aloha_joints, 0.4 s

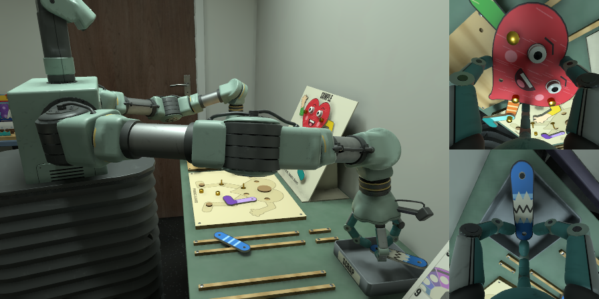R joints 95 44 -110 55 -107 83 -11, 642 -446 40, 16 -6 -99, -99 3 -16, 28, tips 0 -24 132, 21 12 132, -16 9 130. L joints 72 31 -52 68 117 -139 -112, 611 288 59, 0 0 -100, 98 -21 0, 119, tips 0 71 147, 58 -29 148, -59 -29 148. Torso joints 293. Base. Camera 118 -885 477, 33 89 -32, 94 -35 0
[1.255, 0.546, -0.914, 1.185, 2.038, -2.425, -1.954, 0.84, 0.000, 0.071, 0.147, 0.058, -0.029, 0.148, -0.059, -0.029, 0.148, 1.666, 0.763, -1.919, 0.965, -1.860, 1.455, -0.188, 0.20, 0.000, -0.024, 0.132, 0.021, 0.012, 0.132, -0.016, 0.009, 0.130, 0.293, 0.000, 0.000, 0.000]

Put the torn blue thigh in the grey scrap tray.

[1.256, 0.546, -0.914, 1.185, 2.040, -2.425, -1.953, 0.73, 0.001, 0.055, 0.149, 0.043, -0.015, 0.148, -0.047, -0.020, 0.149, 1.591, 0.748, -1.900, 0.932, -1.850, 1.390, -0.180, 0.10, 0.000, -0.018, 0.129, 0.016, 0.005, 0.128, -0.016, 0.009, 0.130, 0.293, 0.000, 0.000, 0.000]
